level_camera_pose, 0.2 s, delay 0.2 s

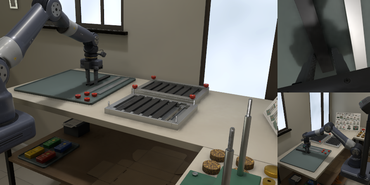R -242 425 1479, 0 100 0, 91 0 -42, 35. Base. Camera 445, 0 31 95, 100 -1 0
R439606620500600500591500458035 B500500500

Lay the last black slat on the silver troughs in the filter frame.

R439607620500600499591500458000
